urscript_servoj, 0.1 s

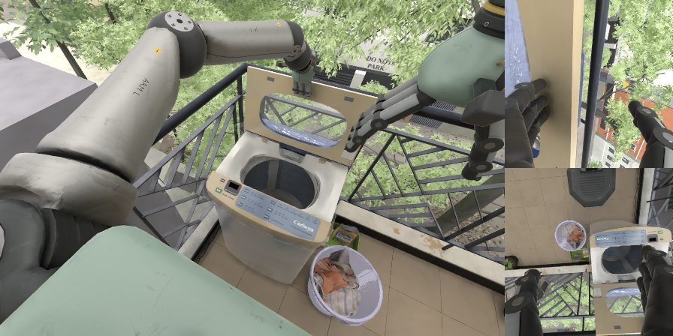R joints 154 19 -113 109 -70 57 87, 404 -63 1403, 0 0 -100, 0 100 0, 126, tips 0 -75 145, 23 74 147, 0 74 147, -23 74 147. L joints 104 21 -120 56 -34 -9 -49, 900 209 1227, 80 -2 -60, 60 1 80, 106, tips 0 63 145, 23 -62 146, 0 -61 146, -23 -61 146. Torso joints 888. Camera 120 36 1610, 56 30 -77, 47 -88 0
servoj([2.6958, 0.3261, -1.9755, 1.8967, -1.2269, 0.9962, 1.5260]) # right
rq_move(0) # right
set_thumb([0.000, -0.075, 0.145]) # right
set_index([0.023, 0.074, 0.147]) # right
set_middle([0.000, 0.074, 0.147]) # right
set_ring([-0.023, 0.074, 0.147]) # right
servoj([1.8125, 0.3599, -2.0934, 0.9769, -0.5922, -0.1555, -0.8517]) # left
rq_move(40) # left
set_thumb([0.000, 0.063, 0.145]) # left
set_index([0.023, -0.062, 0.146]) # left
set_middle([0.000, -0.061, 0.146]) # left
set_ring([-0.023, -0.061, 0.146]) # left
set_torso([0.888])

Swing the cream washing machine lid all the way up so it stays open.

servoj([2.6937, 0.3225, -1.9799, 1.8905, -1.2271, 0.9965, 1.5207]) # right
servoj([1.8052, 0.3573, -2.0957, 0.9693, -0.5809, -0.1581, -0.8551]) # left
set_index([0.023, -0.061, 0.147]) # left
